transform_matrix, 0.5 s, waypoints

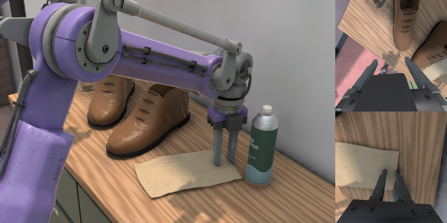R 444 -473 13, 0 -1 -100, 49 -87 0, 24. L 568 -71 182, 0 0 -100, 0 -100 0, 80. Camera -415 -467 608, 87 13 -48, 15 -99 1
right matrix: 0.870 0.494 -0.002 0.444 0.494 -0.870 -0.006 -0.473 -0.005 0.004 -1.000 0.013; gripper: 0.024
left matrix: 1.000 0.000 0.000 0.568 0.000 -1.000 0.000 -0.071 0.000 0.000 -1.000 0.182; gripper: 0.080

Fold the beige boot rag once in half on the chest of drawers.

right matrix: 0.870 0.494 -0.003 0.443 0.494 -0.870 -0.005 -0.471 -0.005 0.002 -1.000 0.011; gripper: 0.010
left matrix: 1.000 0.000 0.000 0.569 0.000 -1.000 0.000 -0.071 0.000 0.000 -1.000 0.182
